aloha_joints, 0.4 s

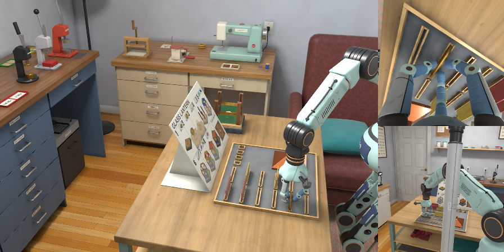R joints -47 54 69 -4 53 53, 422 465 892, 0 1 -100, 100 -7 0, 21, tips 0 -19 147, 16 9 147, -16 9 147. Torso joints 306. Base. Camera 560 1626 1780, 17 -86 -48, -98 -19 0
[-0.816, 0.944, 1.202, -0.078, 0.925, 0.929, 0.15, 0.000, -0.019, 0.147, 0.016, 0.009, 0.147, -0.016, 0.009, 0.147, 0.306, 0.000, 0.000, 0.000]

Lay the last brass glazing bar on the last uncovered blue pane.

[-0.815, 0.955, 1.203, -0.080, 0.912, 0.929, 0.14, 0.000, -0.016, 0.147, 0.014, 0.008, 0.147, -0.014, 0.008, 0.147, 0.306, 0.000, 0.000, 0.000]
